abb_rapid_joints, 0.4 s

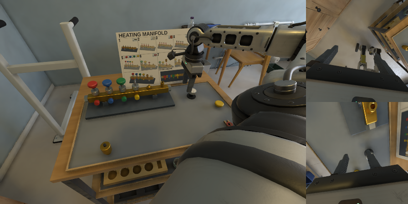R joints 64 99 -70 104 -87 83 135, 313 -512 924, 0 0 -100, 77 -63 0, 52. L joints -25 125 38 115 122 -83 43, 364 275 1073, 0 0 -100, 0 -100 0, 110. Torso joints 392. Base. Head -47 43. Camera 97 -60 1270, 50 -53 -69, -73 -69 0
T_ROB_R: MoveAbsJ [63.7,99.5,-69.9,104.1,-87.2,83.1,134.5], vmax, fine, tool0;
T_ROB_R: g_MoveTo 52.4;
T_ROB_L: MoveAbsJ [-25.0,125.4,38.1,115.5,122.0,-83.3,42.7], vmax, fine, tool0;
T_ROB_L: g_MoveTo 110.0;
Set_torso [391.6];
Set_base [0.0,0.0,0.0];
Set_head [-46.7,43.3];

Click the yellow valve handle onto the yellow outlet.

T_ROB_R: MoveAbsJ [62.7,112.3,-83.4,101.1,-83.2,70.0,119.2], vmax, fine, tool0;
